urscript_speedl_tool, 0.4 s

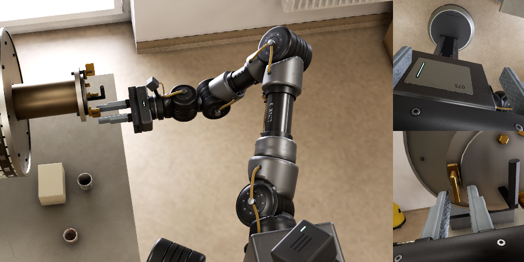R -184 1408 866, -98 0 -18, -18 -4 98, 23. L 2 1100 295, 0 100 0, -18 0 98, 110. Camera 2668, 3 86 50, 100 -4 0

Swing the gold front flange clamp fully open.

speedl(in_tool([-0.002, -0.001, -0.177, 0.00, 0.00, 0.00]), a=5) # right
rq_move(109) # right
speedl(in_tool([0.000, 0.000, 0.000, 0.00, 0.00, 0.00]), a=5) # left
rq_move(0) # left
